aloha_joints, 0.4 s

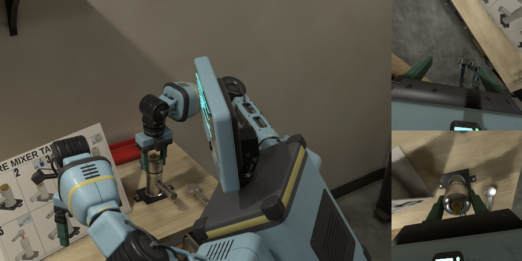R joints 151 43 -96 106 -70 96 -81, 492 -201 123, 0 0 -100, -59 -81 0, 56. L joints 2 136 60 92 128 -102 41, 484 286 257, 0 0 -100, 0 -100 0, 110. Torso joints 265. Base. Camera -88 1168 1157, 26 -81 -52, -94 -33 4
[0.027, 2.375, 1.049, 1.600, 2.233, -1.772, 0.718, 1.00, 2.630, 0.754, -1.677, 1.847, -1.213, 1.676, -1.416, 0.51, 0.265, 0.000, 0.000, 0.000]

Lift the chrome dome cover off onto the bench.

[0.027, 2.376, 1.049, 1.600, 2.233, -1.772, 0.719, 1.00, 2.712, 0.719, -1.612, 1.732, -1.132, 1.802, -1.411, 0.42, 0.265, 0.000, 0.000, 0.000]
